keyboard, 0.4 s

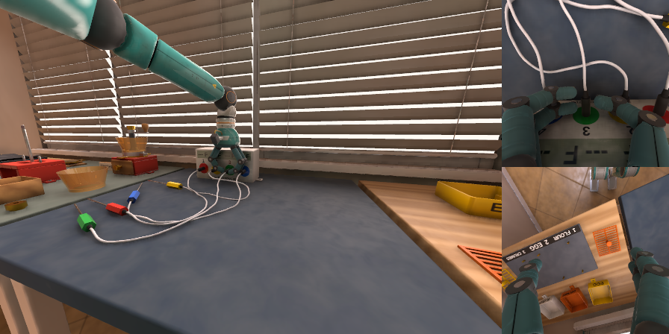R 386 -90 54, 0 100 0, -80 0 60, 126, tips 0 -75 146, 12 74 147, -12 74 147. L -79 135 541, 0 100 -1, -93 0 36, 22, tips 0 20 130, 12 -19 130, -12 -18 130. Base. Head 37 12. Camera 170, 0 21 98, 100 0 0

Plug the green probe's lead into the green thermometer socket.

L> a7 r37 s23 z11 thumb 0 7 0 index 0 -7 0 middle 0 -7 0
